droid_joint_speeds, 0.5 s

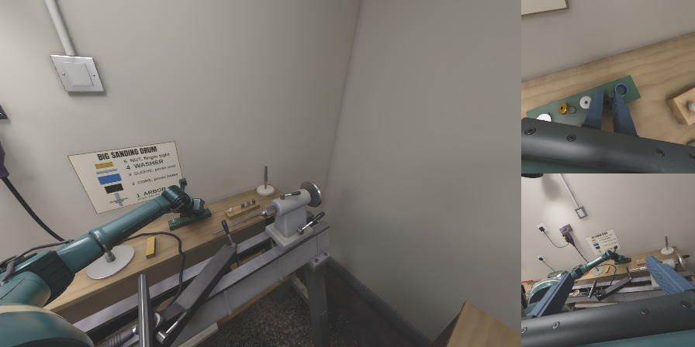R joints 78 43 1 120 -70 88 28, 312 -166 543, 38 90 -20, 89 -41 -18, 110. L joints 40 57 -38 82 -139 60 37, 599 477 45, 61 21 -77, 32 -95 -1, 15. Torso joints 502. Base. Head 18 26. Camera 117 29 512, 86 28 -43, 31 -95 0

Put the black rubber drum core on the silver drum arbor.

[0.00, 0.00, 0.00, 0.00, 0.00, 0.00, 0.00, 0.00, 0.04, 0.04, 0.02, 0.06, 0.04, 0.08, -0.01, 1.00, 0.000, 0.000, 0.000, 0.000, 0.00, 0.00]
